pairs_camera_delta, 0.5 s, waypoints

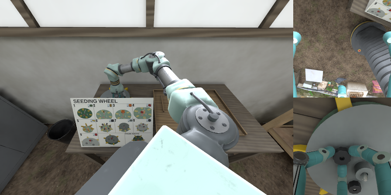R -209 8 763, 0 69 72, -95 -22 20, 29, tips 0 -23 146, 20 10 147, -20 12 146. L -483 108 221, 0 69 72, 64 -55 53, 142, tips 0 82 147, 71 -41 147, -71 -41 147. Base. Head -50 46. Camera 1445, 0 -69 -72

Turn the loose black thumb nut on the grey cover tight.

R: position x=+1 y=+0 z=+0 rotation rx=+0.0 ry=+2.8 rz=+2.9 grip=+5 thumb thumb_x=+0 thumb_y=-1 thumb_z=+0 index index_x=+2 index_y=+2 index_z=+0 middle middle_x=-1 middle_y=+2 middle_z=+0 | L: position x=+0 y=+0 z=+0 | base forward=+0 left=+0 turn_left=+0.0
